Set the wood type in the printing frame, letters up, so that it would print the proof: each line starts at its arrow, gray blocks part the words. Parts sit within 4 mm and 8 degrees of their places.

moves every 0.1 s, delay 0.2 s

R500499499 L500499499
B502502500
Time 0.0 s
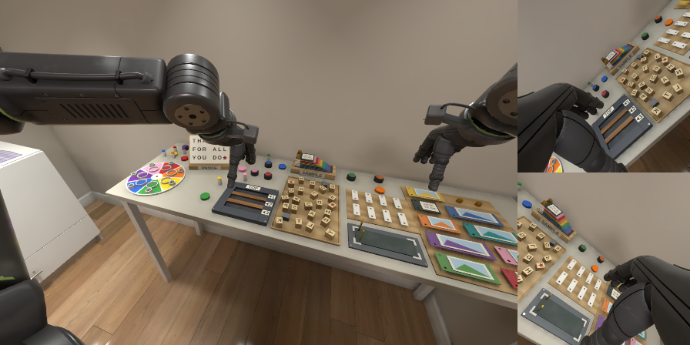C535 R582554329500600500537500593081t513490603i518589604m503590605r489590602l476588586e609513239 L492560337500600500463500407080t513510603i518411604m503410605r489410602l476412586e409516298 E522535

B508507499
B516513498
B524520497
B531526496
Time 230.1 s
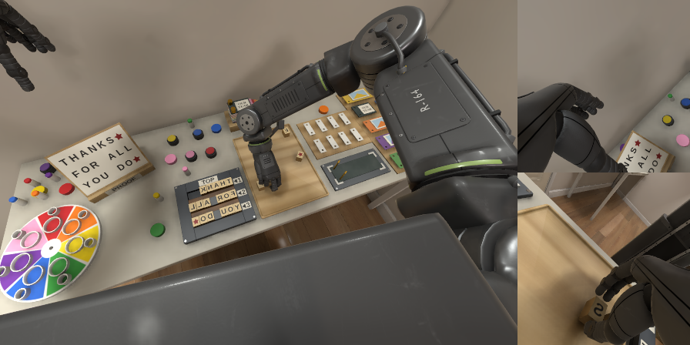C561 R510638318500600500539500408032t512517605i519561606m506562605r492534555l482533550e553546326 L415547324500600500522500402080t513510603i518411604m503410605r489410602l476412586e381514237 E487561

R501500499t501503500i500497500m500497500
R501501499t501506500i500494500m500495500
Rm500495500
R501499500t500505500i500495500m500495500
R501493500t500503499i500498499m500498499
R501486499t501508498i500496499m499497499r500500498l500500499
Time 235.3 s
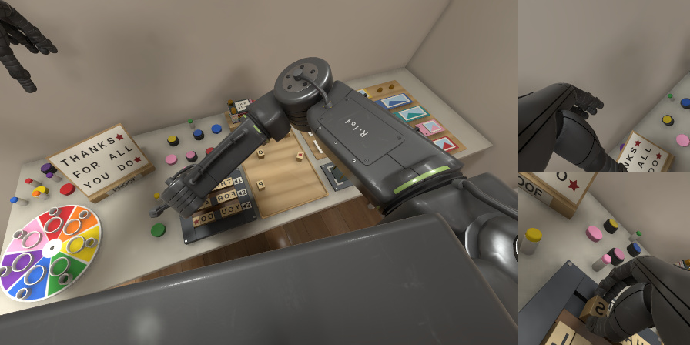C561 R454635309501600500467500594022t513522604i520556605m505557605r492535547l482535543e523560319 L415548324500600500522500402080t513510603i518411604m503410605r489410602l476412586e381514237 E487561

R502505500
hold
hold
hold
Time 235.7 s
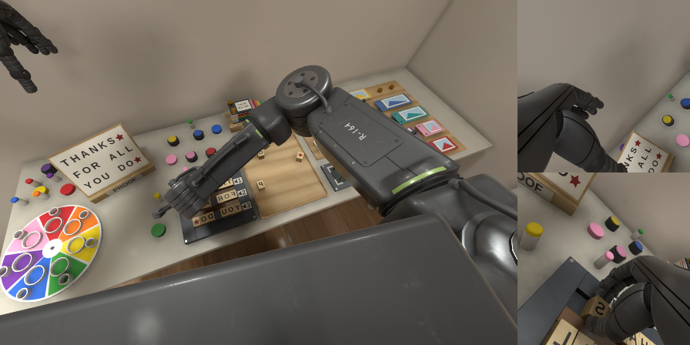C561 R455638309501600500467500594022t513522604i520556605m505557605r492535547l482535543e524563319 L415548324500600500522500402080t513510603i518411604m503410605r489410602l476412586e381515237 E487561

R502500499t500509498i499495499m500496499r500501500
R501501499t500503500i500498500m500499500
Rt500499500i500501500m500501500r500499500
R501499499t500499500i500501500m500501500r500499500
R502493499t500498500i500502500m500502500
R502487499t500498500i500503500m500503500e498486502
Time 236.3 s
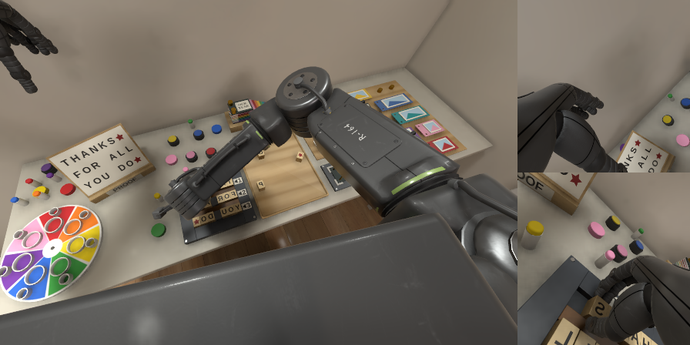C561 R455638309501600500467500594023t513521605i520557605m506557605r492536547l482535543e524563319 L415548324500600500522500402080t513510603i518411604m503410605r489410602l476412586e381515237 E487561

R502478500500499500500t500497500i500503500m500503500e500479504
R503473501500497500500r500500502l500499502e503475505
R509472503499492500500r500499505e513471508
R517475506497486499500i500501500r500499504l501499505e524466511
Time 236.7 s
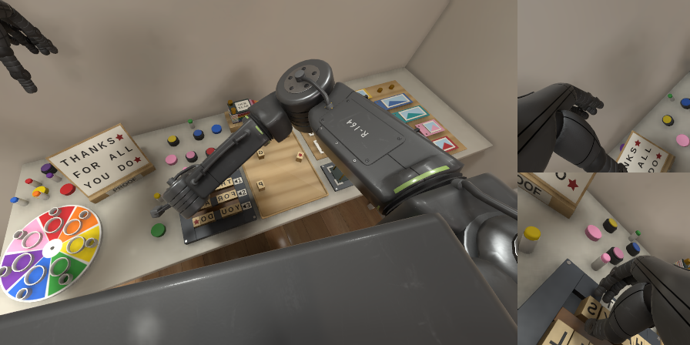C561 R455634309500600500467500594029t512519605i520560605m506560605r492535547l482535543e524559320 L415548324500600500522500402080t513510603i518411604m503410605r489410602l476412586e381515237 E487561

R527483511495478497500l500500503e540468513
R535491515493471495500r499501503l500499502e554478513
R542497518492465494500l500500501e565492510
R545500519491462493500r500500503l500500501e566491506
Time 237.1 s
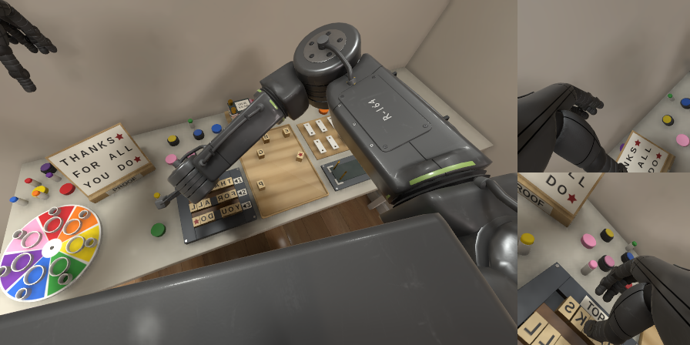C561 R460625311502600498452503588031t512517604i520561605m506561605r492534551l482534547e532548323 L415548324500600500522500402080t513510603i518411604m503410605r489410602l476412586e381514237 E487561

R546500519492460492500r500500502l500500501e555480501
R545499519494460492500l500500501
R545499518497460493500r500500501l500500501e537477495
R545499519499461495500l501500501e543493493
